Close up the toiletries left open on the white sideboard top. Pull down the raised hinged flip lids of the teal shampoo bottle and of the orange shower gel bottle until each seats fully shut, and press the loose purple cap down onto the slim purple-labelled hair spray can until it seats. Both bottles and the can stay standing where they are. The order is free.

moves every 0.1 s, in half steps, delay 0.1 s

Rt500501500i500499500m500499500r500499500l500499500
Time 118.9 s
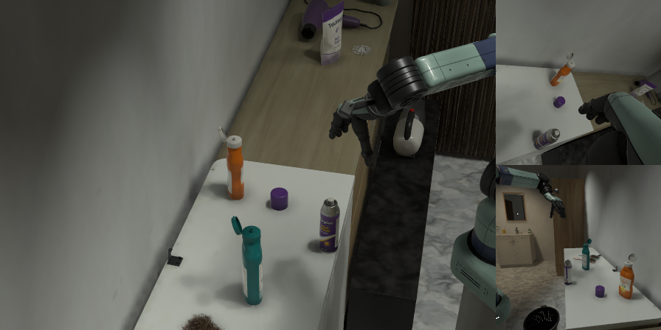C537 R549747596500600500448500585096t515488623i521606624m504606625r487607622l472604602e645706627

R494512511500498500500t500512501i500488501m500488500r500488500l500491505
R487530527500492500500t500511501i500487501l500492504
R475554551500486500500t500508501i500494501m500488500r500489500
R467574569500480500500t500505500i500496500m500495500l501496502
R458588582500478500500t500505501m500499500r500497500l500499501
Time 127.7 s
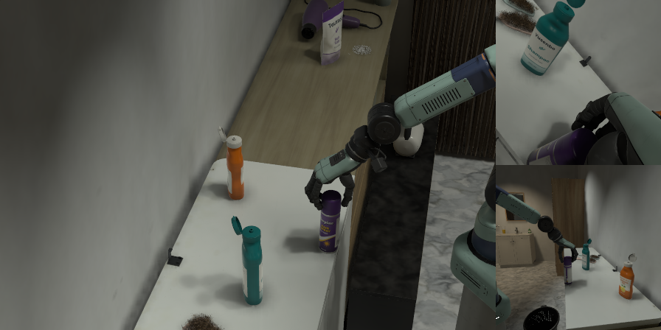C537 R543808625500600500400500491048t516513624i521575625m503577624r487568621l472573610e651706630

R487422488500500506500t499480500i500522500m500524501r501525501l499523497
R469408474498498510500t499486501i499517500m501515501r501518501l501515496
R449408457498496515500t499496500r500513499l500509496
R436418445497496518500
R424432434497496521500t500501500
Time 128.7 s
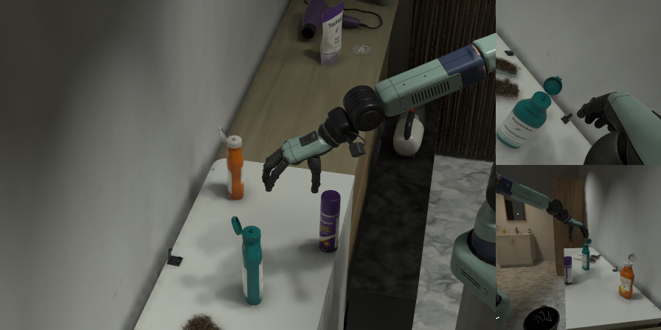C537 R515780603477597496404476486089t515494624i521599625m504598626r487599621l473596606e641706634

R410504422497496521500e413512483
R414510426497496521500
R428514438497496518500
R445512455498498515500
R468508475
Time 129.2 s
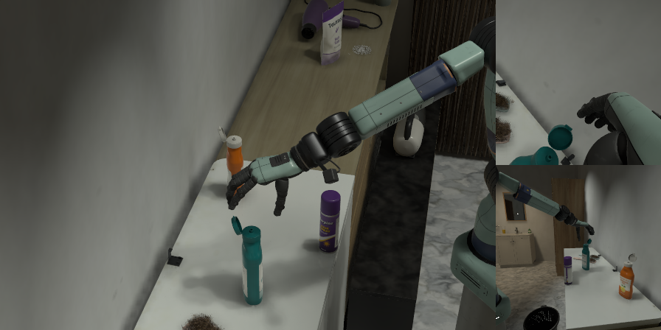C537 R497782588463593493409463484089t515495624i521599625m504598626r487599621l473596606e625709628

hold
hold
hold
hold
R499522498
R496542498
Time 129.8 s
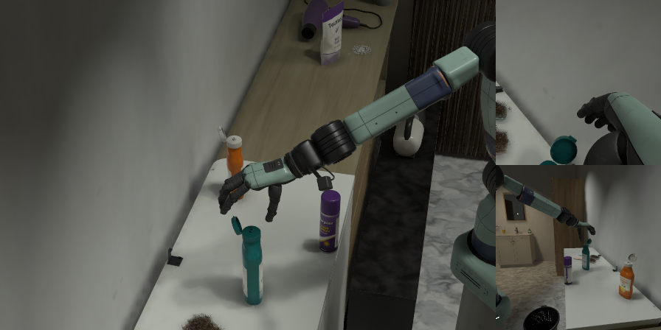C537 R495782586462592493409461485089t515495624i521599625m504598626r487599621l473596606e623710626

R492550497
R490536498
R492520499
hold
hold
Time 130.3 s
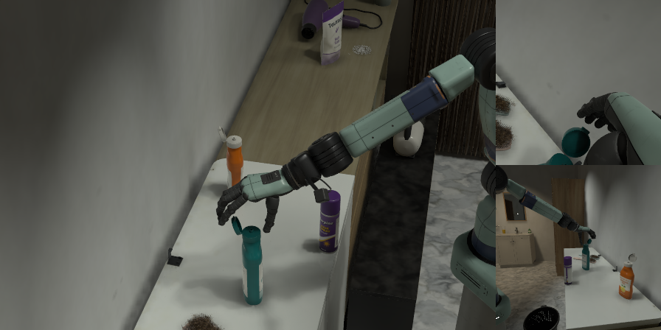C537 R494790586462592493409461485089t515495624i521599625m504598626r487599621l473596606e620711620

hold
Ri500495500m500492500r500492500l500494502
Ri501485502m500484500r500483501l496495502
Ri502482502m499488502r498484501l496488504
Ri502488502m498491503r498488502l495493502
Ri501488501m499491503r499489501l496496501
